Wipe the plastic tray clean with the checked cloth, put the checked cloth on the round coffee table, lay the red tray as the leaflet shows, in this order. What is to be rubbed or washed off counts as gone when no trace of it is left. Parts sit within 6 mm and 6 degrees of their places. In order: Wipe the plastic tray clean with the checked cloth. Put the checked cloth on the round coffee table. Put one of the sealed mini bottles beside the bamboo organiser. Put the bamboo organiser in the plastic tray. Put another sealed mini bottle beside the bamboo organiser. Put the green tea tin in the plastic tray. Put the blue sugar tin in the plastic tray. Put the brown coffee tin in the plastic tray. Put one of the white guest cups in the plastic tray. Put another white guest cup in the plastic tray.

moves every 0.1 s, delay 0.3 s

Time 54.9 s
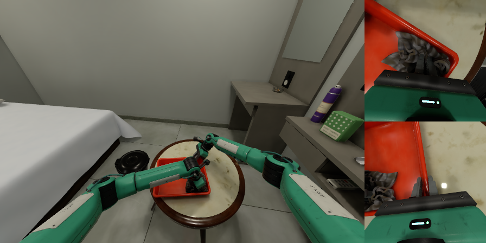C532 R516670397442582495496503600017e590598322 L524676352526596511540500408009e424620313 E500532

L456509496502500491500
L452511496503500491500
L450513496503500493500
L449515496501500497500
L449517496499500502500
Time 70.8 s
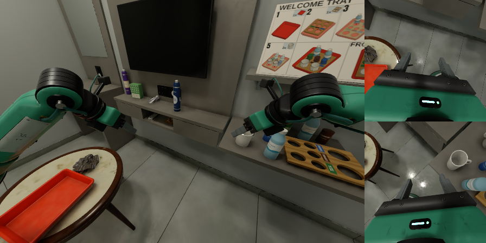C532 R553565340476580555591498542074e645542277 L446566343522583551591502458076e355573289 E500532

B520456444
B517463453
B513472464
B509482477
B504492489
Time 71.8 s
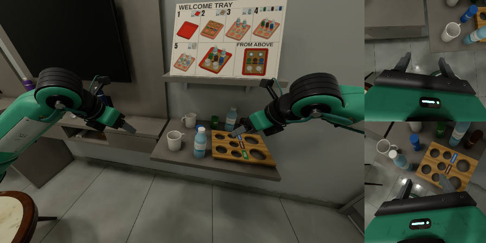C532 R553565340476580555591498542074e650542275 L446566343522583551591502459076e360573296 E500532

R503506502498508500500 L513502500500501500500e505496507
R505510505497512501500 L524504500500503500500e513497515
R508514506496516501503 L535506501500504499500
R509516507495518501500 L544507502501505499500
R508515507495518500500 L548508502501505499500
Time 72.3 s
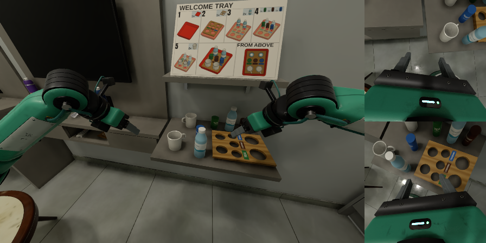C532 R554567341481581555594499534074e649542276 L450567344522583550590502457076e362572297 E500532

R508514506495518500500 L550508502501505499500
R508515506495518501500 L550508502500505499503
R508515506496518501500 L550508502500505499500
R507515506496518500500e491497513 L549509502501505499500
R507515505495518500500 L549509502501506499500
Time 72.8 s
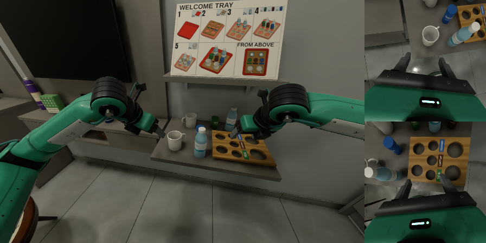C532 R559576345497586550600503501077e646541282 L475572346528583549586501449076e378573312 E500532

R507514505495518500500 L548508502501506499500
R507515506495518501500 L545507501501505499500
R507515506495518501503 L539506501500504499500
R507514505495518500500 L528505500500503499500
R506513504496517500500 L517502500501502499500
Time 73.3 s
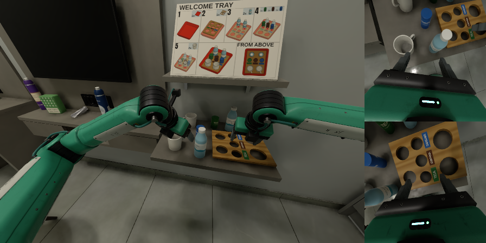C532 R563585349511591541594503467077e641541288 L502577347533582546581501441079e400574324 E500532

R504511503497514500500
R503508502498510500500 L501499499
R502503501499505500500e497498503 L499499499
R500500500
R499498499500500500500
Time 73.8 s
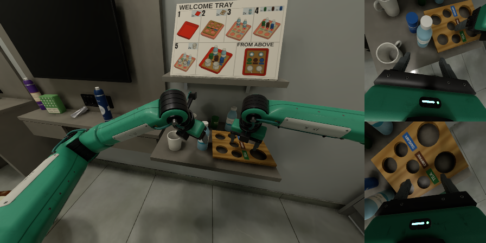C532 R566593352521594528580500440080e638543294 L513579348535582545578501438079e411574327 E500532

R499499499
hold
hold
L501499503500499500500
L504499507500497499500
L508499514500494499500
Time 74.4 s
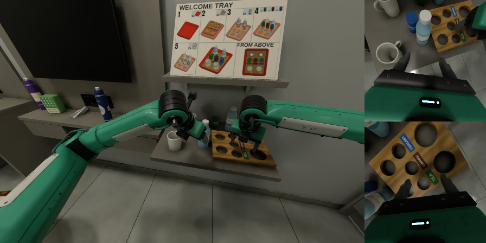C532 R567594352521594527578500438080e637543294 L513579348535582545578500438079e410575327 E500532

L512499520501492499500
L514499523501491499500
L513499522501491499500
L509499516501493499500
L505499509501496499500
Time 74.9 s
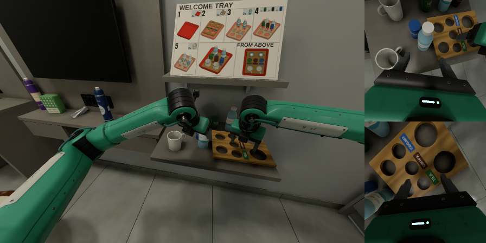C532 R567593352521594527579500438080e637543294 L517579356532581549584500446079e415574328 E500532

L501499504
hold
hold
hold
R502503502 L502504502
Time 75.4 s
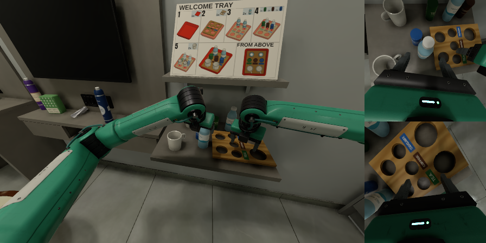C532 R567593352521594527579500438080e637543294 L521579362528580552589499454079e421572330 E500532

R506509505 L504510507
R511517510500501500500 L507518512
R514522513 L509523515
R512521512 L508522515
R508518508 L505518512
R505514504 L504513508
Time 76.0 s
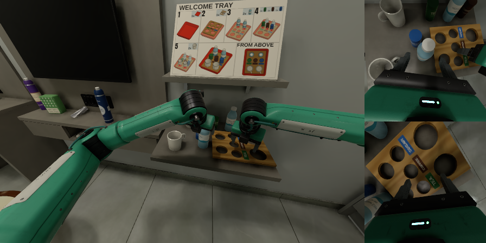C532 R570598355521594527578500438080e638545294 L523584366528580552588499453079e422575330 E500532

R503511503 L503510506
R501506501 L501505503
hold
hold
R499498499500500500460 L500499499500500500460
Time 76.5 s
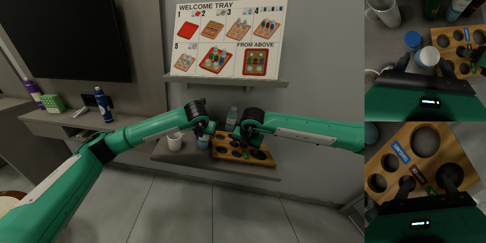C532 R574608360521594526578500437080e639550293 L526594372528580553588500453079e424579329 E500532

R499498500500500500460 L500499499500500500460
R499499500500500500460 L499499499500500500460
R499499499500500500460 L499499499500500500490
R499498499501500500490 L499498499500500500490
R499492499501500500490 L498493499500500500490
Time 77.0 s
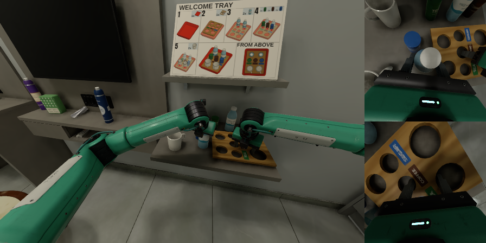C532 R574608360521594526578500437055e639550293 L526595372528580552588500453051e424580329 E500532

R500484497500498500490 L495486497
R503473492500492500500e508491488 L486476491
R506464486501486500500e512489480 L477469485
R508459483501483500500e515490475 L470464481
R509458483500482500500 L467463479
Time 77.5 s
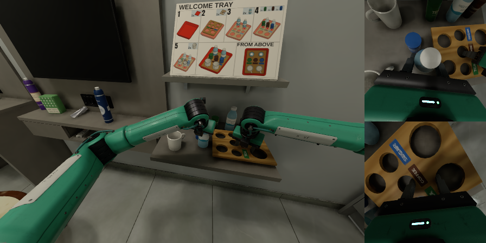C532 R574605359521594527579500438054e639549292 L525592372528581552588500453051e424578329 E500532

R509458484500482500500 L464465478500502500500
R507460483500482500500 L462469478500504500500
R502466484500482500500 L459473477501507500500
R496472486500482500500 L457478475500509500500
R489480488500482500500 L455482475500511501500
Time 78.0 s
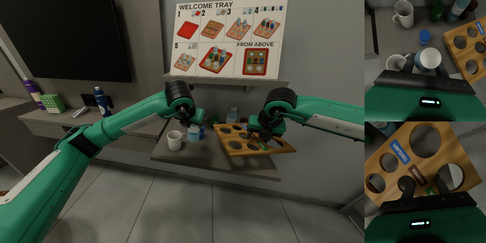C532 R579585351512594532594500466054e647544279 L510574362529580552588499452051e411570328 E500532

R483486489500482500500 L455483475500512501500
R479491490500482501500e498495502 L455482474500511500500
R477493490500482501500 L455482474500511500500
R477494489500481500500 L455483474500512500500
R476494490500481500500 L456483475500512501500
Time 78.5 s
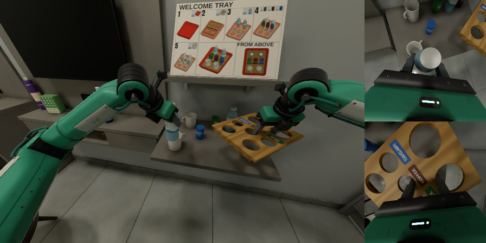C532 R576572344500594534600500501054e650543274 L488562349537580547578500438051e390568320 E500532

R476494490500482501500 L459484476499511501500
R477494489500482501500 L463486478499510500500
R478494489500482500500 L473489484500507500500
R478494490500481500500 L483492490500504500500
R478494490500481501500e494495508 L492496495500502500500
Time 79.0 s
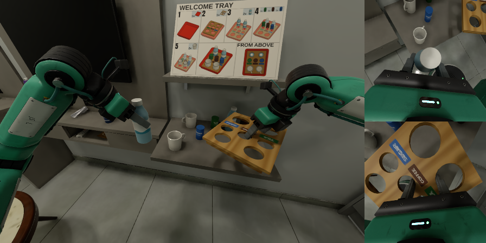C532 R564569339488594532593500536054e648541277 L465554336546580538563500423051e369569305 E500532

R478494489500482501500 L498498498500501500500
R477493489500482501500
R478494489500482501500 L500499499
R483495491500486500500
R488496493500490500500
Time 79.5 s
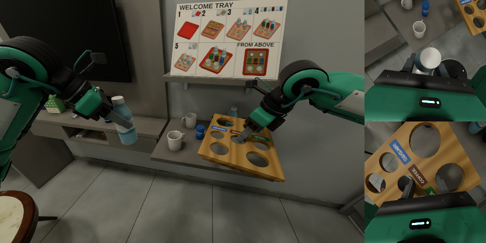C532 R552566334477594526575500566054e645539282 L456550331549580534557500418051e363569299 E500532

R494497496
hold
R500499499500500501500
hold
hold
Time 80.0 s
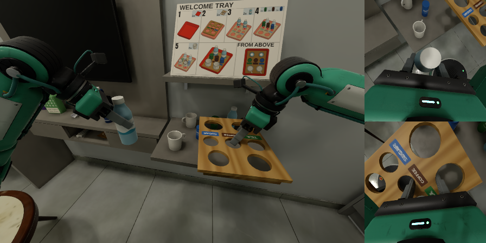C532 R544565330472594520557500582054e642538286 L456550331549580534557500418051e363569299 E500532

B500506507
B501517519
B501530533
B501541545
B501550555
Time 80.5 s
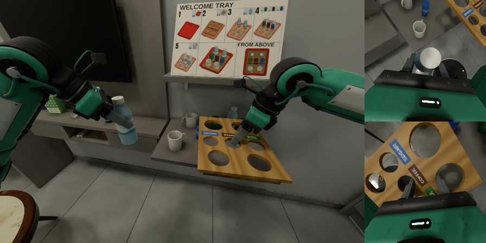C532 R543565330471594520557500582054e641538286 L456550331549580534557500418051e362569299 E500532

B500557563
B500561569
B500563572
B500563571
B500561567
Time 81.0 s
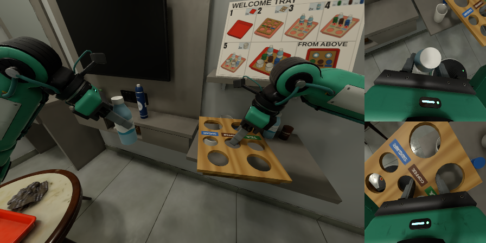C532 R543565330472594519557500582054e642538286 L456550331549580534557500418051e363569299 E500532

B500555561
B500546553
B500536542
B501526529
B501513515
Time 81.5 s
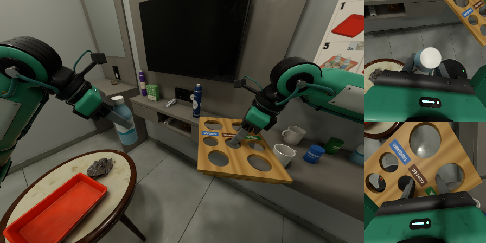C532 R544565330472594519557500582054e643538286 L456550331549580534557499418051e364569299 E500532

B501504508
B502502512
B504505524
B507508536
B509511547
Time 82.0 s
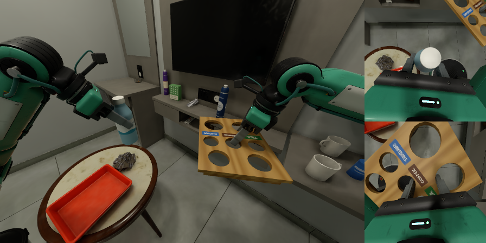C532 R544565330472594520557500582054e643538286 L457550331549580534557500418051e364569299 E500532

B510513557
B511515564
B512516570
B512517575
B512517576
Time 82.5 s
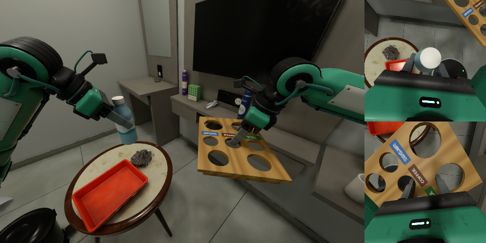C532 R543565330472594519557500582054e642538286 L456550331549580534557500418051e363569299 E500532

B513517575
B512517573
B511516568
B510514561
B509511553
